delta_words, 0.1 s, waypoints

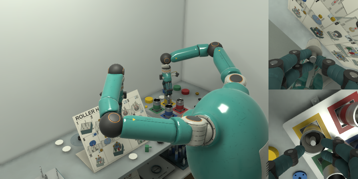R 184 837 1550, 4 100 -2, 26 -3 -97, 27, tips 0 -23 145, 12 21 147, -12 21 146. L -101 712 1093, -1 100 0, 12 0 99, 3, tips 0 11 145, 12 -11 147, -12 -6 145. Base. Camera 979, -2 46 89, 100 4 0

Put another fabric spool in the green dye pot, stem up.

R right 3 up 18 near 4 close 1t500501500i500499500m500500500 L right 0 tipaway 0 close 3t500496498i500508497m500499500 B500500500
